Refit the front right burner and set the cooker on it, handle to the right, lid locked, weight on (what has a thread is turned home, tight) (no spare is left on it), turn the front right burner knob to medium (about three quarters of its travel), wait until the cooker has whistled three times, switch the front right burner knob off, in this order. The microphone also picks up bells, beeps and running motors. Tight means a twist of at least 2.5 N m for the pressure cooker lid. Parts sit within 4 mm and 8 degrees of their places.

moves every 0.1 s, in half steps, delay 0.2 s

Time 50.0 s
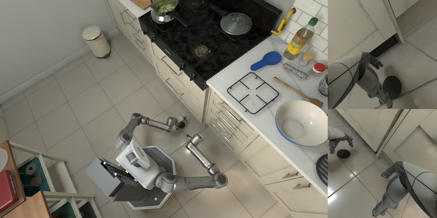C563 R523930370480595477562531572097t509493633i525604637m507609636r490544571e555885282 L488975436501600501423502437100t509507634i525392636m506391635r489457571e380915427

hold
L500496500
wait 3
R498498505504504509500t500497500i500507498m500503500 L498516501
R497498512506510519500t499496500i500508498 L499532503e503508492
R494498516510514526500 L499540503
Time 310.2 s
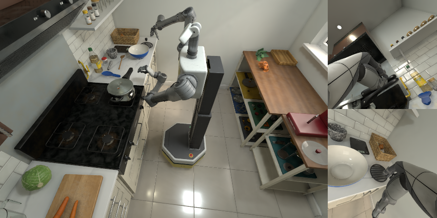C550 R467701693500600500437500578104t509490633i525612635m506613635r489613631e553623623 L434718552405526514526596496000t518456634i525445636m507446635r488445631e468721460

L514534417500486500500e523548447
L514538406500484500500e536560435
L516540402499484502500e544560432
L516542402499484502500e544554432
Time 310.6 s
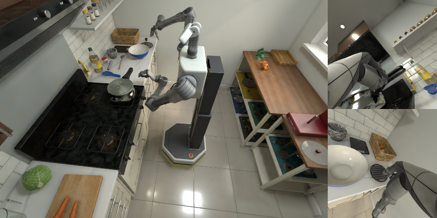C550 R467701692500600500437500578104t509490633i525612635m506613635r489613631e553623623 L436725537404527506527596498000t518456634i525445636m507446635r488445631e471730448

L511538409499484502500e537542440
L503532421502486501500e541536446
L491520444502490501500e537528459
L482508466e526518474
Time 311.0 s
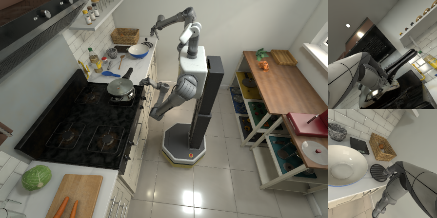C550 R467701693500600500437500578104t509490633i525612635m506613635r489613631e552623623 L438733517404527496526596501000t518456634i525445636m507446635r488445631e480740433

L476502479e508508486
L474500485
L479498489
L484498491
